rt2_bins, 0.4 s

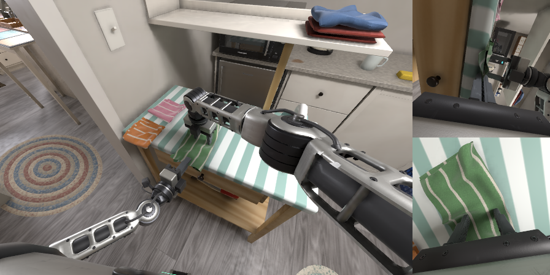R 526 89 875, 13 -5 -99, -38 -93 0, 54. L 414 127 868, 94 -32 -12, 11 -4 99, 2. Base. Head 9 49. Camera 117 11 1355, 65 10 -75, 15 -99 0

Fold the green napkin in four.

0 128 128 128 128 128 128 129 128 128 126 128 128 128 255 128 128 128 128 128
